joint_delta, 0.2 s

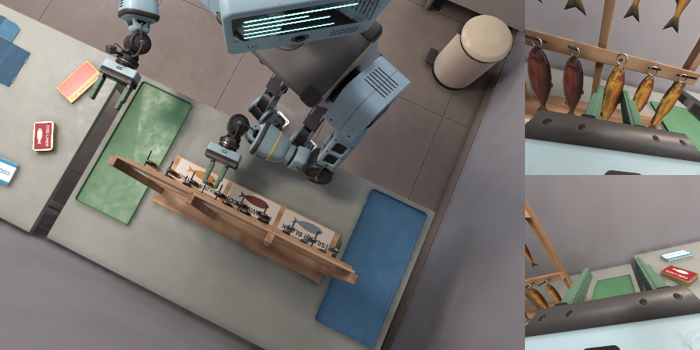R joints 43 79 -46 121 -62 -25 -48, 538 -333 252, 93 35 0, 35 -93 -1, 77. L joints 44 8 -69 102 -68 -93 -101, 479 57 142, 93 36 -1, 36 -93 0, 30. Torso joints 430. Base. Camera 519 329 1447, -13 -13 -98, -71 70 0

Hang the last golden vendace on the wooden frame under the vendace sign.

R500500500500500500500500 L506500507489508510505498 B500500500
